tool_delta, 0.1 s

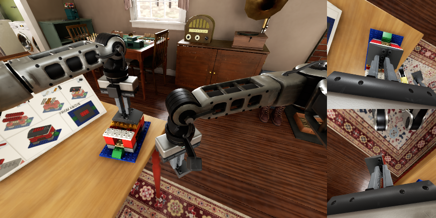R 38 376 221, 0 100 0, -88 0 -47, 9. L -138 296 377, 0 100 0, 98 0 -20, 15. Base. Camera 409, 0 62 79, 100 0 0

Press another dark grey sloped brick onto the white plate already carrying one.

R500500500500500500491 L500500496500500500509
